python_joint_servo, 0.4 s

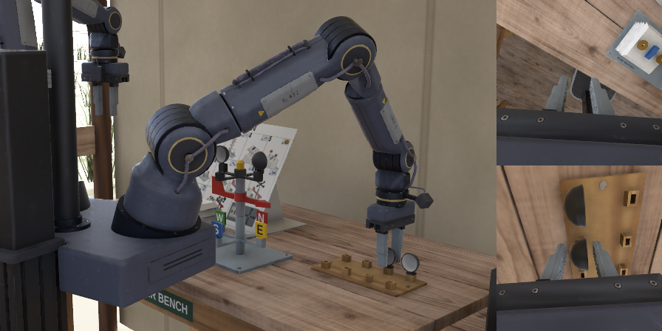R joints 38 47 10 85 -37 44 99, 472 -442 41, 0 0 -100, -97 25 0, 38. L joints -25 9 -32 101 -16 70 11, 402 298 316, -1 0 -100, 21 -98 0, 31. Torso joints 576. Base. Camera -960 -997 533, 83 53 -19, 54 -84 0
right.servo_j([0.657, 0.824, 0.180, 1.481, -0.646, 0.764, 1.733])
right.gripper.move(0.038)
left.servo_j([-0.441, 0.161, -0.559, 1.765, -0.282, 1.217, 0.192])
left.gripper.move(0.031)
torso.move(0.576)
base.move(0.000, 0.000, 0.000)

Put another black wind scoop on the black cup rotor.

right.servo_j([0.664, 0.822, 0.184, 1.484, -0.643, 0.759, 1.727])
right.gripper.move(0.001)
